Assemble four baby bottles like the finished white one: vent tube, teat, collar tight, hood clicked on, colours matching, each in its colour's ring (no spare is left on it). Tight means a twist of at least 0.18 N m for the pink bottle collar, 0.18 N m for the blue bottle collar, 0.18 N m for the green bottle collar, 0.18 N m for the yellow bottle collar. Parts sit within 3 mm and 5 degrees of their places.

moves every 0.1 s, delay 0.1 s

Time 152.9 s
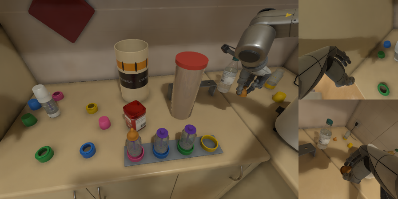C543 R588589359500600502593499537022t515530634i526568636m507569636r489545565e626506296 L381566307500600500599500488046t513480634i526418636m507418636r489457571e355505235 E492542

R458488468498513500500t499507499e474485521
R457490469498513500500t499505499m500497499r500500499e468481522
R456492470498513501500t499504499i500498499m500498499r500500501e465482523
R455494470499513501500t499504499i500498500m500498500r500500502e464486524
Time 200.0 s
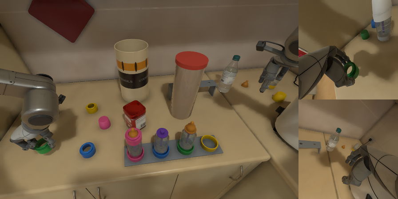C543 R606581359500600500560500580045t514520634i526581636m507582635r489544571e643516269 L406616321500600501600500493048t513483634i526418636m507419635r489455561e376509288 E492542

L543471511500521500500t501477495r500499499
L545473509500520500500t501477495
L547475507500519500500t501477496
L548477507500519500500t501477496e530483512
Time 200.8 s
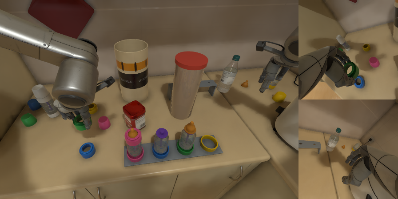C543 R606581359500600500560500580045t514520634i526581636m507582635r489544571e642516269 L447593328499600500578501438048t513483634i526418636m507419635r489454560e401494298 E492542

L551483502500517499500t501477496e531491509
L551484501500517499500t501477496e532493508
L552485500500517499500t501477496e532494508
L552487499500516499500t501477496e533495508
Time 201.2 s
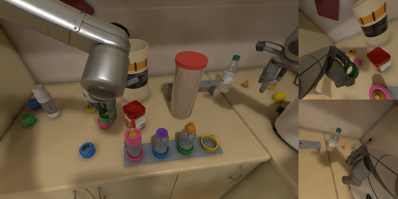C543 R606581359500600500560500580045t514520634i526581636m507582635r489544571e642516269 L470586329499600500559501419048t513483634i526418636m507419635r489454560e415490301 E492542

L552489498500516499500t501477496e533497507
L552490497500516499500t501477496e533499507
L553491497500515499500t501477496e534501506
L553494496500515498500t501477496e535503506
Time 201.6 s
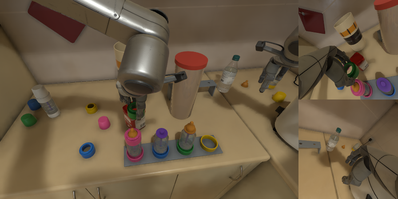C543 R605581359500600500560500580045t514520634i526581636m507582635r489544571e642516269 L494582329498600500537500407048t513483634i526418636m507419635r489454560e431488304 E492542

L553496496501515498500t501477496
L553498495501515499500t501477496
L552501494500515499500t501477496
L546505495500514498500t501477496
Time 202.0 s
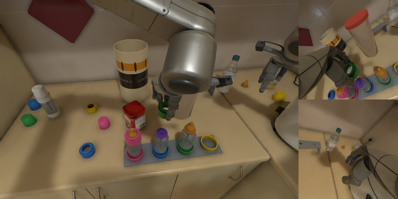C543 R605581359500600500560500580045t514520634i526581636m507582635r489544571e642516269 L518581327498600500515500401048t513483634i526418636m507419635r489454560e447491306 E492542

L538507496501512498500t501477496
L526509497501509499500t501477496
L515510497500506499500t501477496
L506509498500503498500t501477496
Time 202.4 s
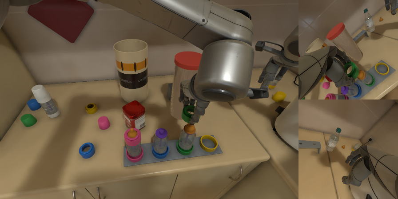C543 R605581359500600500560500580045t514520634i526581636m507582635r489544571e641516269 L533585326499600500499500400048t513483634i526418636m507419635r489454560e456495308 E492542

L501506499t501477496
Lt501477496
L499500499t501477496
Lt500477496
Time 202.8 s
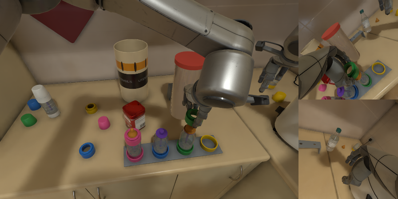C543 R605581359500600500560500580045t514520634i526581636m507582635r489544571e642516269 L535587326500600500497500400048t513483634i526418636m507419635r489454560e457496309 E492542

Lt500477496
Lt500477496
Lt500477496
Lt500477496
Lt500477496
L498503499t502467492i498517497m500515496
L497510499500501501500t502465491i498518496m500516495
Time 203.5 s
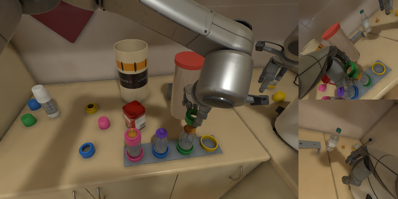C543 R605581359500600500560500580045t514520634i526581636m507582635r489544571e642516269 L534588326500600500497500400048t513483634i526419636m507419635r489454560e457496309 E492542

L497517499t502463490i498520496m500517495
L498521499t502463490
L499521498t502464490
L499519498t502463490m499517495e509509503
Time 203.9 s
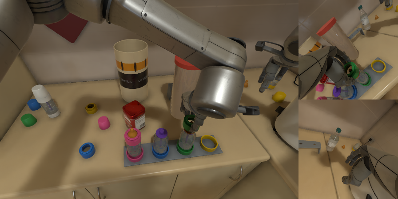C543 R605581359500600500560500580045t514520634i526581636m507582635r489544571e642516269 L534596326499600500496500400047t513483634i527419636m508419635r489454560e459501311 E492542

L499515498t502463490
L499509499t502464490
L499507499501501499500t502463490
L499506499501504499500t502463490
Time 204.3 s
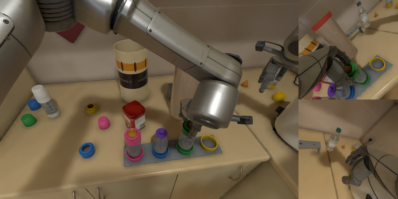C543 R605581359500600500560500580045t514520634i526581636m507582635r489544571e641516269 L534602326500600500496500400047t513483634i527419636m508419635r489454560e461503312 E492542

L499505499500508500500t503463490
L498507499500512500500t503463490
L499507499500519500500t503463490
L499507499499527500500t504463490i497519496
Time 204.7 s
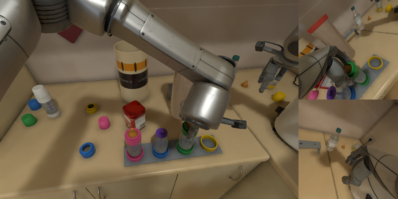C542 R605581360500600500560500580045t514520634i526581636m507582635r489544571e642516270 L534602326500600501477501403047t513482634i527419636m507419635r489454560e457504314 E492542

L499507499499535500500t504463490
L499507499500542500500t504463490
L499507498500543500500t504463490
L498507498499539500500t504463490
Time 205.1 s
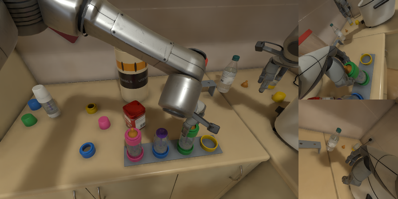C543 R605581360500600500560500580045t514520634i526581636m507582635r489544571e642516270 L535603326499600501427500432047t513482634i526419636m507419635r489454560e443507316 E492542

L498507499499531500500t504464490m499518495
L499507499499522499500t503464490
L498507499499514499500t504464490
Lt504463490
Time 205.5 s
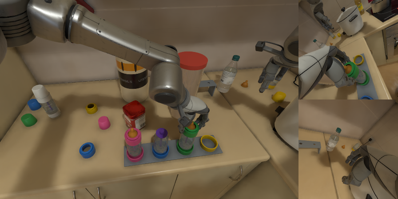C543 R605581360500600500560500580045t514520634i526581636m507582635r489544571e642516270 L535603326500600500408500461047t513483634i526419636m507420635r489454560e434513319 E492542

Lt504463490e502505502
Lt504464490
Lt504464490
L498505499t501481497i499510498m500509498
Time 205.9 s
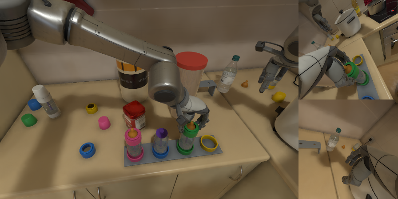C543 R605581360500600500560500580045t514520634i526581636m507582635r489544571e642516270 L535603326500600500407500462047t513483634i526419636m507420635r489454560e434513319 E492542

L498501499t500499500i500500501m500501500
L498499499t500501500i500499500m500499500
hold
L499499498501495500500i500499500m500499500
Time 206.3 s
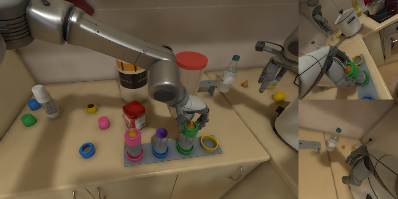C543 R605581359500600500560500580045t514520634i526581636m507582635r489544571e642516269 L534602326500600500407500462051t513485634i526417636m507418635r489454560e434513318 E492542

L498499497500484500500t500500499i500499500
L499499497500473501500t499504500i500495500m500495500r500500501
L499499498500464501500t499506500i499492499m500491500r500502505
L499498499501458500500m500491499r500503507
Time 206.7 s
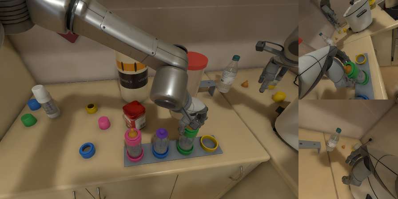C543 R605581359500600500560500580045t514520634i526581636m507582635r489544571e642516269 L534602326500600499428499431059t512488634i526412636m507413635r489454561e444503314 E492542

L499498499501456500500t500502500m500496500r500503507
L499499499501456501500i500499500r500501506
L499499498501456501500t500499500r500500504
L499499498501457501500
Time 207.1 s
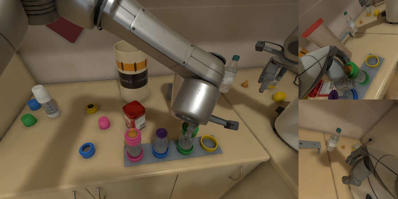C543 R605581359500600500560500580045t514520634i526581636m507582635r489544571e642516269 L534602326501600499486499401065t512490634i525408635m507409635r489457570e460500310 E492542

L499499498501457501500r500500501e534516498
L499499498500456501500r500500501e524536510
L499500497500456501500e518547515
L499501498500457501500e517551514
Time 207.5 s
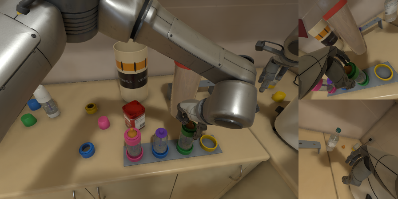C543 R605581360500600500560500580045t514520634i526581636m507582635r489544571e641516270 L534601326501600500550500414065t512490634i525408635m507409635r489457571e470512313 E492542

L499501497500457501500e515557513
L499500497499461501500t501496500i500504500m500504500e513551509
L499500497499468501500t501495500i500505500m500505500e511534503
L498500497500478501500t501495500i500505500m500505500e508523501
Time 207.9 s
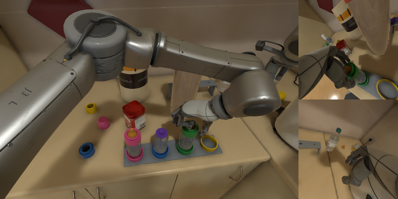C543 R605581359500600500560500580045t514520634i526581636m507582635r489544571e641516269 L534602325500600500589500455059t512487634i525412635m507412635r489457571e475531317 E492542

Lt501496500i500505500m500505500
L499500498500498500500t501496500i500505500m500505500
Lt501496500i500505500m500505500
Lt500501500i500499500m500505500
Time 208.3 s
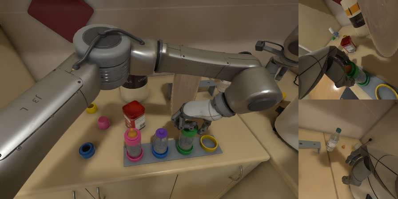C543 R605581359500600500560500580045t514520634i526581636m507582635r489544571e641516269 L534602325500600500593500463051t513484634i525416635m507417636r489457571e475534317 E492542

Lt500493500i500503500m500503499
L499500499500502500500t501479497i499509499m500508498r500499497
L499503499500504500500t503466492i499516497m499513495r500500497
L499505499500508500500t503465491i498516497m499516495r500500497
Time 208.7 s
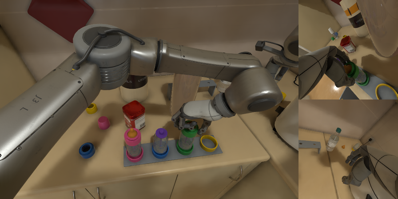C543 R605581359500600500560500580045t514520634i526581636m507582635r489544571e641516269 L534602325500600500592500460048t513482634i526417635m507419635r489456569e475534317 E492542

L499507500500513499500t503464491i498518497m500517495r500500497e500488498
L498507500500520499500t503465490i498518496r500500497e497478497
L498507500500529500500t503465490r500500497e495473496
L499507500500537500500t503465490r500499497e491472496
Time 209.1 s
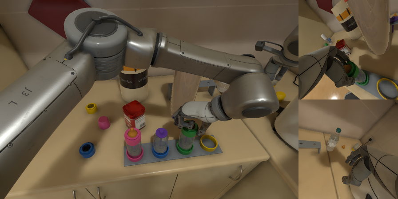C542 R605581360500600500560500580045t514520634i526581636m507582635r489544571e641516270 L534603326500600500576500435047t513482634i526418635m507419635r489456566e473525317 E492542

L499507500500545500500t503465491r500499497
L499506500500549500500t503465491r500499497
L499506500499550500500t503465491r500499497
L499507500499551500500t503465491i498517497
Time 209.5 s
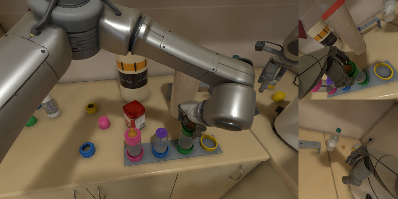C542 R605581360500600500560500580045t514520634i526581636m507582635r489544571e642516270 L534603326500600500515500401047t513482634i526418635m507419634r489455562e461516318 E492542

L499507499500551500500t503465491r500499499
L499507498500551500500t503464491r500499499
L499507498499551499500t503465491
L499507498499547499500t503465491
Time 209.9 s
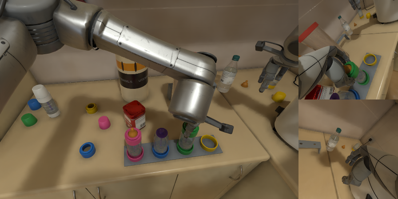C542 R605581360500600500560500580045t514520634i526581636m507582635r489544571e642516270 L534603326499600500442500419047t513482634i526418635m507419634r489454560e442516320 E492542

L499507498499541499500t503465491
L499507498499533499500t503465491
L499507499499524499500t503465491
L499506499499515499500t503465491
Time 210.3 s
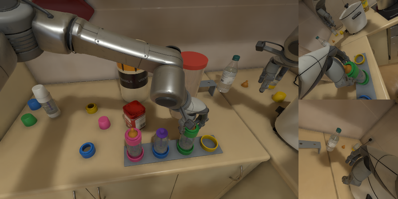C543 R606581360500600500560500580045t514520634i526581636m507582635r489544571e642516269 L535603326499600501410500457047t513482634i526418635m507419635r489454560e431522321 E492542

Lt503465491
Lt503465491
Lt503465491
Lt503465491
L499504498t501482497i499509499m500509498
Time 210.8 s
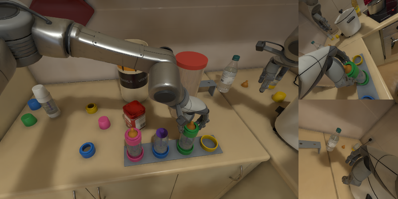C543 R606581360500600500560500580045t514520634i526581636m507582635r489544571e642516270 L535603326500600500407500462047t513482634i526418635m507419635r489454560e430524322 E492542

L499501498t500500499i500501500m500501500e501499500
L499499498t500501500i500499500m500499500
hold
L498499499500495500500t500499500i500499500m500499500
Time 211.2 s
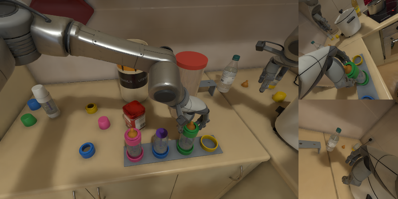C543 R605581359500600500560500580045t514520634i526581636m507582635r489544571e642516269 L535603326500600500407500462052t513485633i526417635m507418635r489454560e429522321 E492542

L498498499500486500500t500499500i500499500m500499500
L499498498500476500500t499504500i500495500m500495500r500500501
L499499498501468500500t499507500i499490500m500490500r500502505
L499499498501463501500t499505500i499492500r500503507
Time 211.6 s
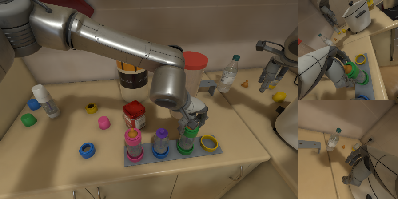C543 R605581359500600500560500580045t514520634i526581636m507582635r489544571e642516269 L534603326500600499425500434060t512488634i526411635m507413635r489454561e436515319 E492542

L499498498500461501500t500502500i500497500m500496500r500503507
L499499499501461500500t500499500i500501500r500501506
L499499499501461501500r500500504
L499499498501461501500
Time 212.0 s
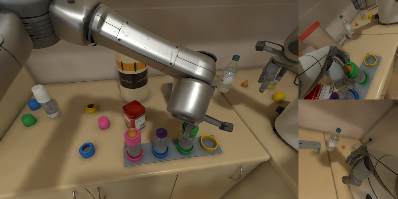C543 R605581359500600500560500580045t514520634i526581636m507582635r489544571e642516269 L534602326501600499475499403065t512490633i526408635m507408635r489457570e451512317 E492542

L499499498501462501500r500500501
L499500498500462501500r500500501
L499500498500461501500
L499500497500461501500
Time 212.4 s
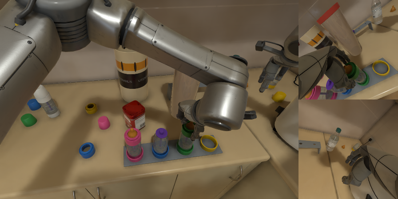C543 R605581359500600500560500580045t514520634i526581636m507582635r489544571e641516269 L534602326501600500533500405065t512490633i526409635m507408635r489457571e465513315 E492542

L499499498500461501500e526521499
L499499498500465501500t501496500i500504500m500503500e519526502
L499500497500472501500t501494500i500505500m500505500e514527503
L499500497500482500500i500505500
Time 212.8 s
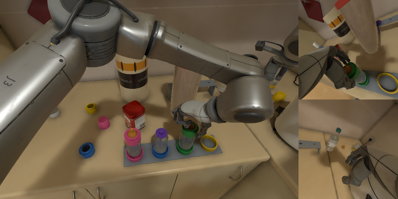C543 R605581359500600500560500580045t514520634i526581636m507582635r489544571e641516269 L533602325500600500575500434059t513487634i526412635m507411635r489457571e473522315 E492542

L499500498500492500500t501496500i500505500m500505500
Lt501496500i500505500m500504500
Lt500501500i500505500m500504500
Li500499500m500504500
